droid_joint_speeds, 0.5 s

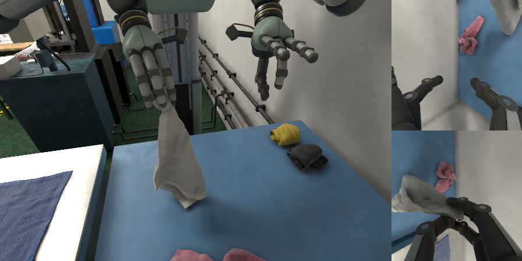R joints 60 41 -62 129 -84 -56 152, 555 -104 1185, 72 19 -67, 67 5 74, 0, tips 0 -2 143, 23 -8 141, 0 14 149, -23 -10 141. L joints 56 43 -56 130 -83 -55 147, 556 125 1186, 72 -18 -67, -67 6 -74, 49, tips 0 34 145, 23 -103 129, 0 -32 146, -23 -102 129. Torso joints 936. Base. Camera 904 -99 1378, -77 14 -62, 19 98 -2

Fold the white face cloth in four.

[0.00, 0.00, 0.00, 0.00, 0.00, 0.00, 0.00, 1.00, 0.000, 0.000, 0.000, 0.000, 0.000, 0.000, 0.000, 0.000, 0.000, 0.000, 0.000, 0.000, 0.00, 0.00, 0.00, 0.00, 0.00, 0.00, 0.00, 0.62, 0.000, 0.000, 0.000, 0.000, 0.000, 0.000, 0.000, 0.000, 0.000, 0.000, 0.000, 0.000, 0.000, 0.000, 0.000, 0.000]
